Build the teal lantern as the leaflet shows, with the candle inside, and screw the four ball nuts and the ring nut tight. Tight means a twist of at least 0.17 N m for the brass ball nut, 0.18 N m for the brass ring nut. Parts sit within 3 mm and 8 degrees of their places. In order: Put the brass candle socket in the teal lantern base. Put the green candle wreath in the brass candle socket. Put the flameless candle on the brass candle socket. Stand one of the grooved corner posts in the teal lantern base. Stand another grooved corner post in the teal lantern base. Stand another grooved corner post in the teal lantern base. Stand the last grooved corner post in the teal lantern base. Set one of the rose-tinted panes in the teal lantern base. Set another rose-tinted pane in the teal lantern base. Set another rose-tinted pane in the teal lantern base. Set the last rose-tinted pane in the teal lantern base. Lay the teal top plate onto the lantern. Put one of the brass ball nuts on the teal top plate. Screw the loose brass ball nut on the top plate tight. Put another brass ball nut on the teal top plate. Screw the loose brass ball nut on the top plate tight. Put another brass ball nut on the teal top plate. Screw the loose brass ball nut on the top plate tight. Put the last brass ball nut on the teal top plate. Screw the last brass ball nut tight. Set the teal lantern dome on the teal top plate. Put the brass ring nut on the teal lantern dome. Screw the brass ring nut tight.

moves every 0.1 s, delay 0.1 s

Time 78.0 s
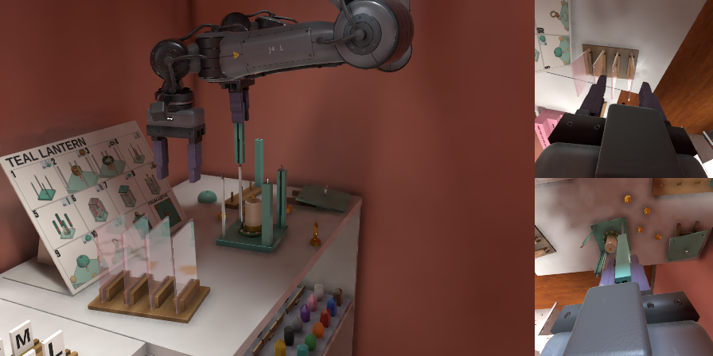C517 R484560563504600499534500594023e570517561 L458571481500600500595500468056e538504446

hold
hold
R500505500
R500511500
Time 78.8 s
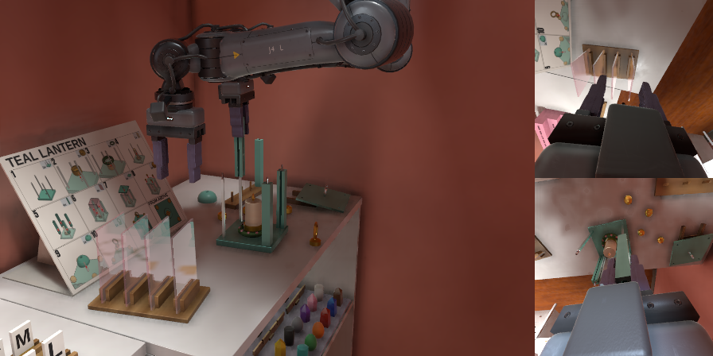C517 R484570563505600499534500594023e571517563 L458571481500600500595500468056e538504446

R500536500
R500537500
R500537500
R500535500
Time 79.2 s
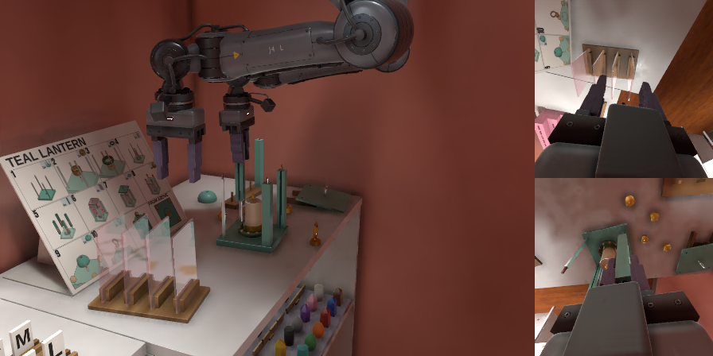C517 R484587563505600499534500594023e570518567 L458571481500600500595500468056e538504446

R500528500
R499521500
R499514500
R499509500
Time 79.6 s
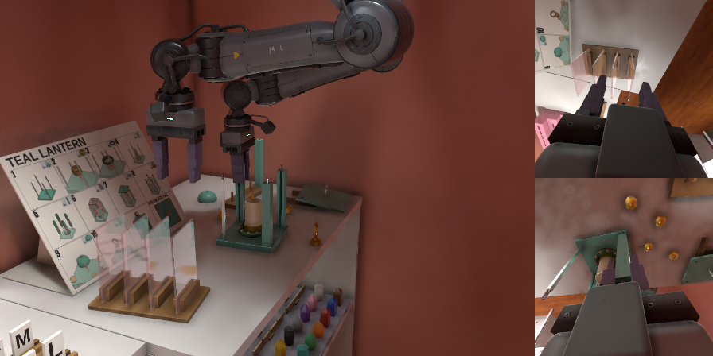C517 R484599563505600499534500594023e567518569 L458571481500600500595500468056e538504445

R500505500
hold
hold
hold
R500504500500500500517
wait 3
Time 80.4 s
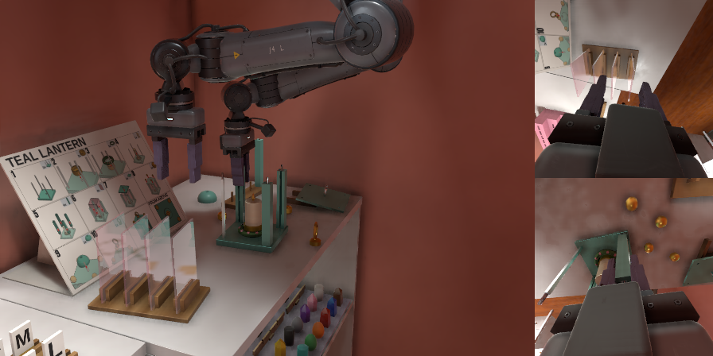C517 R484600563504600499534500594023e567518569 L458572481500600500595500468056e538504446

hold
hold
hold
hold
R500492500
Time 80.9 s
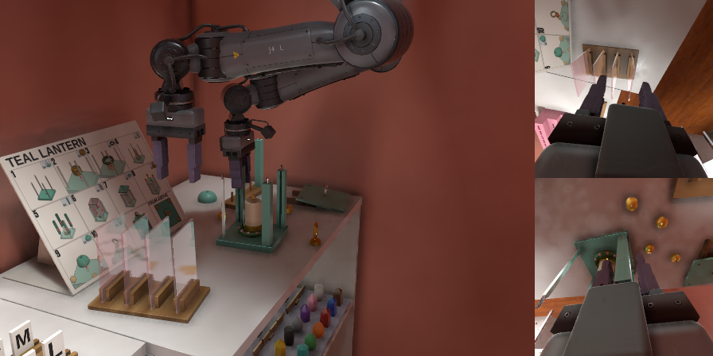C517 R483601563504600499534500594040e567518569 L458571481500600500595500468056e538504446

R500481500501500501500
R500466501501500502500
R500456503501500502504
R501457515501501502500
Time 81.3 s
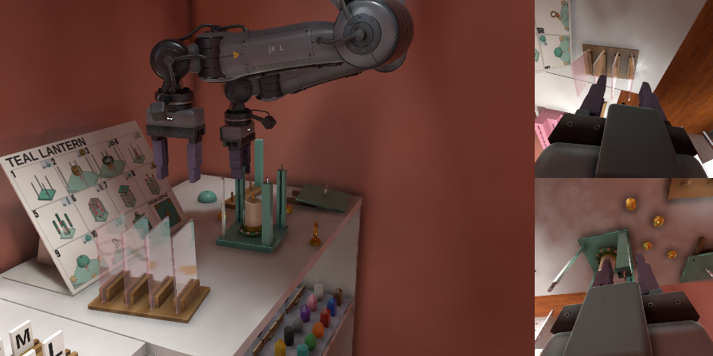C517 R483592563502600499534500594040e570518569 L458571481500600500595500468056e538504446

R504466529
R507483545500502501500
R508498555500503500500
R510504559500503499500
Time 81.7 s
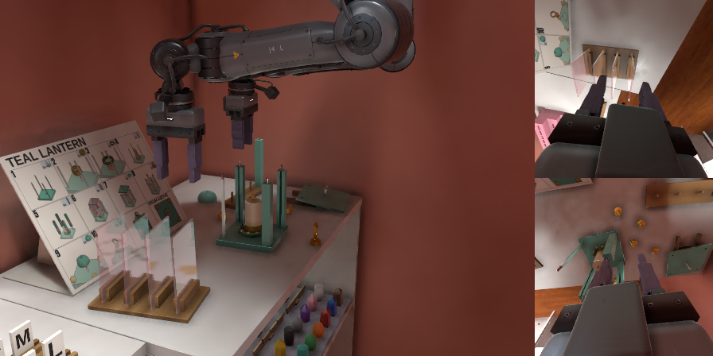C517 R485578575499600500536500593044e574517566 L458571481500600500595500468056e538504446

R509504559500503500500
R509504560501503500500
R509504560501503500500
R508504560501503500500
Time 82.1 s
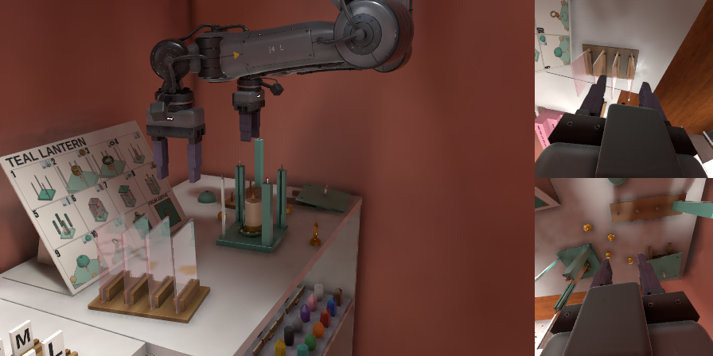C517 R489579602500600500540500592044e571518566 L458571481500600500595500468056e538504446

R508504558500503500500
R508504556500503500500
R508503551501503500500
R506502537
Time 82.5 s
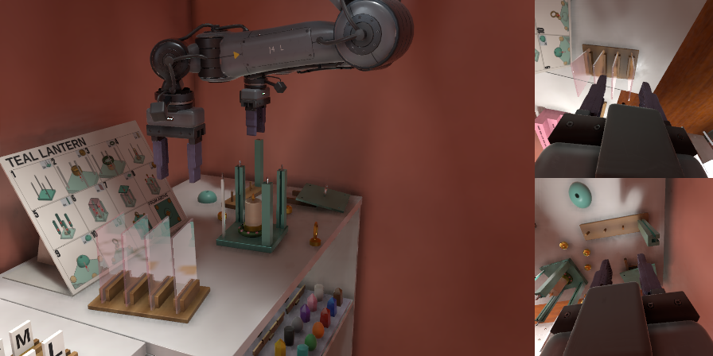C517 R492581625500600499544501590044e562517573 L458571481500600500595500468056e538504446

R504501523
R502501510500501500500
R500500503
hold
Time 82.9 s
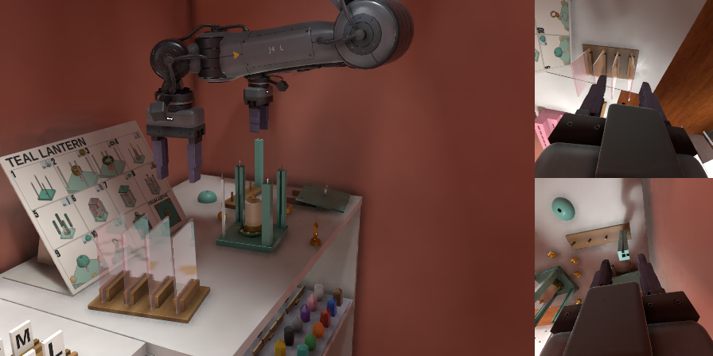C517 R494582639500600500546500589044e559516579 L458571481500600500595500468056e538504446

R500500500
R501501500
R500507500
R499515500
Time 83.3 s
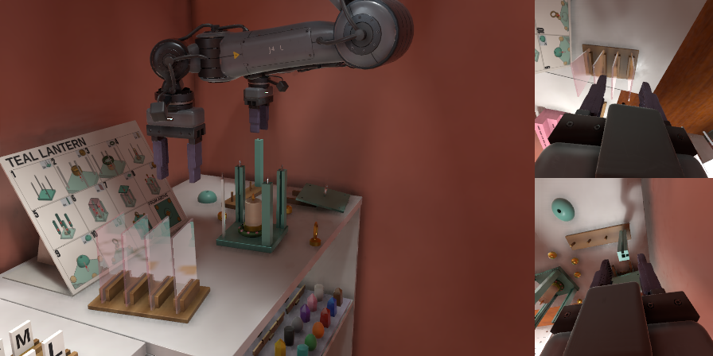C517 R494582639500600500546500589044e559516579 L458571481500600500595500468056e538504446

R499526500
R499536500e503498517
R500537500e501497518
R501532501e498497512
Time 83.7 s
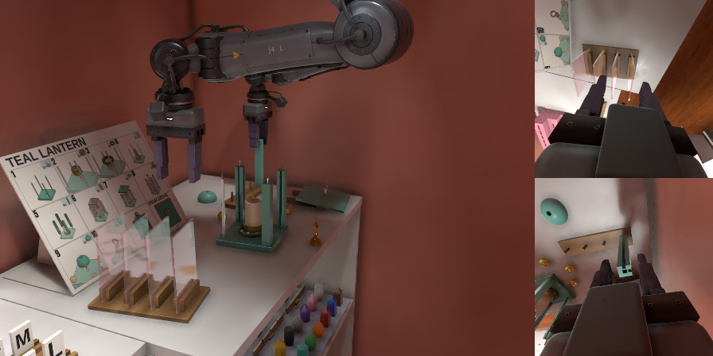C517 R494596639500600500546500589044e559516584 L458571481500600500595500468056e538504445

R500524499
R500515500501500500467
R500507500
R500502500
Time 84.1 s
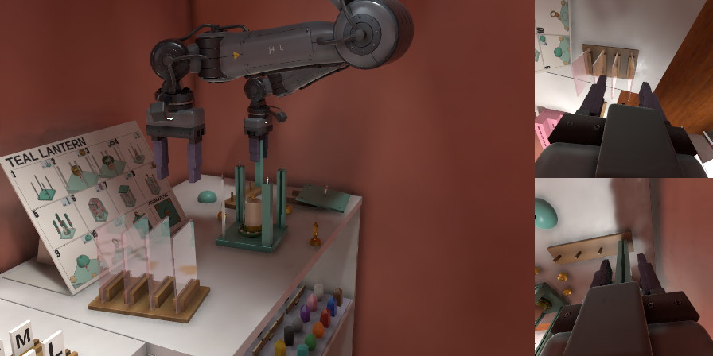C517 R494605639500600501546499589044e558515588 L458571481500600500595500468056e538504445

hold
hold
hold
hold
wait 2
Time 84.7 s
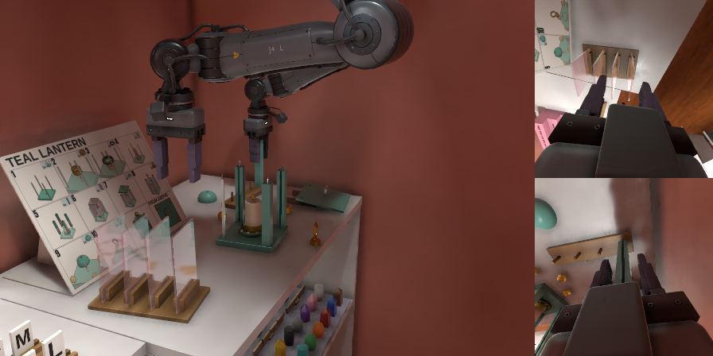C517 R494605639500600501546499589039e558515588 L458571481500600500595500468056e538504446

hold
hold
hold
R500493500
R500483500
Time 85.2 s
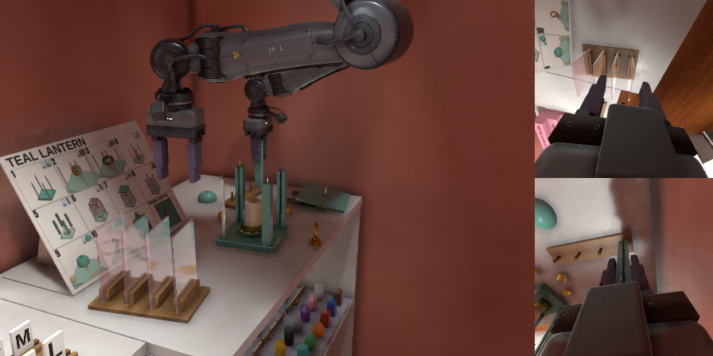C517 R494605639500600501546499589023e558515588 L458571481500600500595500468056e538504446

R500469498500501500500
R499459492500503500500
R495462477499510500500
R492470460499516499500
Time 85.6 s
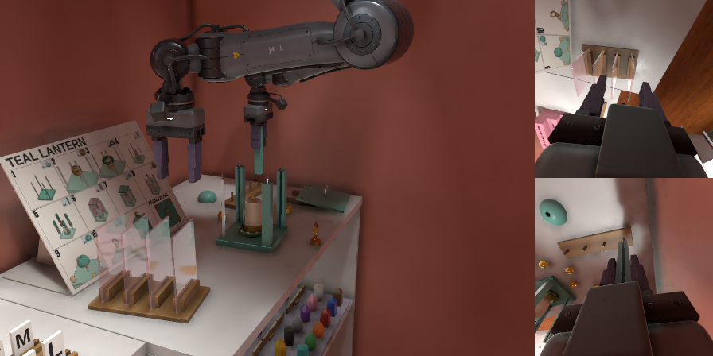C517 R493592638500600501548499588023e561516582 L458571481500600500595500468056e538504446

R490477449500520499500
R489481446500522500500
R489482445500523500500
R488482445500523500500
